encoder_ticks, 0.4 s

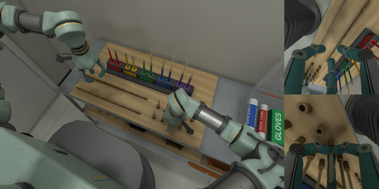R joints 74 41 -91 119 -139 104 104, 412 -168 845, 0 0 -100, -53 85 0, 4, tips 0 -11 131, 9 5 131, -8 4 131. L joints 107 47 -97 125 -111 107 105, 397 200 1031, 0 0 -100, 46 89 0, 30, tips 0 23 146, 20 -12 147, -20 -12 147. Torso joints 370. Base. Camera 161 -168 1565, 40 24 -89, 45 -89 -4
2885,2514,1017,3400,462,3232,3226,4,0,-11,131,9,5,131,-8,4,131,3268,2584,947,3467,782,3263,3246,30,0,23,146,20,-12,147,-20,-12,147,370,0,0,2048

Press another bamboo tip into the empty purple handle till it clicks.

2916,2518,1029,3416,485,3259,3221,0,0,-9,130,4,2,127,-3,1,128,3268,2584,947,3468,782,3263,3246,30,0,23,146,20,-12,147,-20,-11,147,370,0,0,2048
